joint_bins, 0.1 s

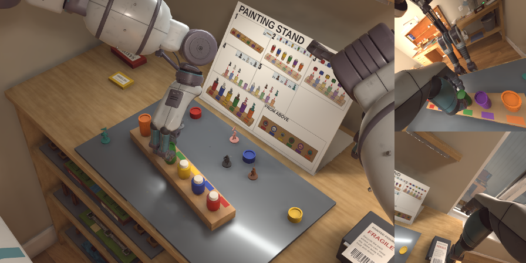R joints 105 55 -92 115 54 -74 72, 704 -207 399, 12 1 -99, 99 -10 12, 119, tips 21 -14 152, 30 130 154, 6 130 155. L joints 93 45 -111 88 122 -81 -121, 569 237 96, 1 -1 -100, 91 42 0, 22, tips 26 -37 153, 34 -81 154, 8 -76 153. Torso joints 560. Camera 55 -473 997, 46 55 -70, 76 -64 0

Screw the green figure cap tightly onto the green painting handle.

128 128 128 128 128 128 128 255 128 128 128 128 128 128 128 128 128 130 125 126 129 122 121 115 16 128 128 128 128 128 128 128 128 128 128
